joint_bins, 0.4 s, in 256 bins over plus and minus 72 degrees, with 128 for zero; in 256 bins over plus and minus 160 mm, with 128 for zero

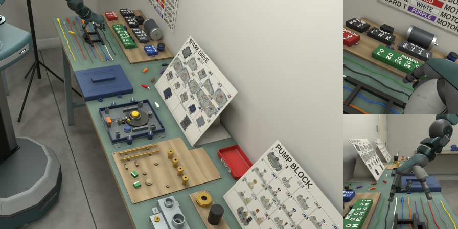R joints -74 38 111 -6 35, 190 569 81, -30 19 -93, 68 73 -7, 72, tips 15 -12 123, 16 105 124, 6 44 74. Torso joints 677. Base. Camera 1241 -863 1109, -26 70 -67, 88 45 12

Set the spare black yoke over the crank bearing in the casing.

122 139 119 126 129 191 128 128 128 128 128 128 128 128 128 128 128 128 128
